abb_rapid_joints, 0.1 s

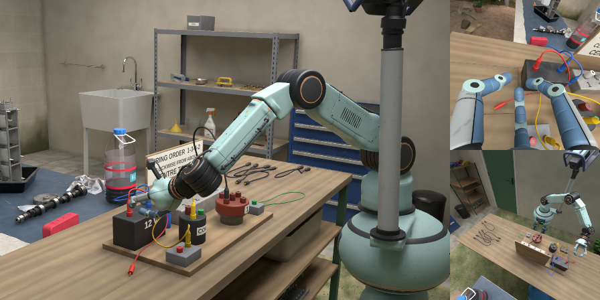R joints -57 50 80 -83 57 -131, 525 468 1022, 85 -15 -51, -30 -93 -23, 24, tips 0 -34 147, 9 5 147, -15 -4 147. Torso joints 311. Base. Camera -287 1454 1491, 48 -84 -24, -86 -50 3
MoveAbsJ [-57.4,50.0,79.7,-82.6,57.0,-131.4], vmax, fine, tool0;
g_MoveTo 23.5;
Set_thumb [0.0,-33.5,146.6];
Set_index [8.9,4.9,146.6];
Set_middle [-15.1,-4.1,147.0];
Set_torso [310.7];
Set_base [0.0,0.0,0.0];

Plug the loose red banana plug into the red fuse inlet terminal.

MoveAbsJ [-56.9,52.2,72.0,-67.8,56.2,-137.2], vmax, fine, tool0;
g_MoveTo 23.1;
Set_thumb [0.0,-33.2,145.9];
Set_index [8.7,4.7,146.5];
Set_middle [-15.2,-3.9,147.3];
